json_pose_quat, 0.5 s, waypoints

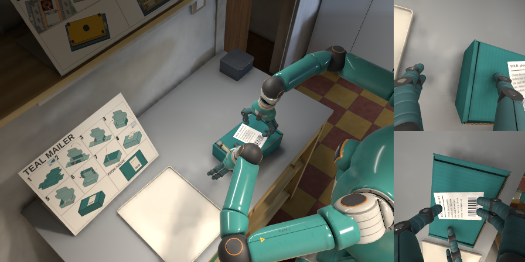R 481 17 953, 13 2 -99, -98 -14 -13, 61, tips 0 -40 139, 12 39 140, -12 39 140. L 499 188 911, 50 -17 -85, 1 -98 20, 126, tips 0 75 145, 12 -73 147, -12 -73 147. Base. Camera 120 775 2008, 40 -46 -80, -76 -64 -1
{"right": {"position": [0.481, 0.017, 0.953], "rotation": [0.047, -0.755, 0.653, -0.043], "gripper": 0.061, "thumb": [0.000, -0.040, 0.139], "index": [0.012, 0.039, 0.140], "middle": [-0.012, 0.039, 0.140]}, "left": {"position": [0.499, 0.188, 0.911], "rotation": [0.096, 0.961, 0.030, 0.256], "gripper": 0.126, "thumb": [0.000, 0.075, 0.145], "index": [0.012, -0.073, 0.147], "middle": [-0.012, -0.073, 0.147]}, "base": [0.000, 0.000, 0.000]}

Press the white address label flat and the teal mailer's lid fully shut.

{"right": {"position": [0.462, 0.017, 0.931], "thumb": [0.000, -0.039, 0.139], "index": [0.012, 0.038, 0.140], "middle": [-0.012, 0.038, 0.140]}, "left": {"position": [0.498, 0.189, 0.903], "rotation": [0.079, 0.964, 0.025, 0.251], "gripper": 0.116, "thumb": [0.000, 0.067, 0.148], "index": [0.012, -0.073, 0.146]}}
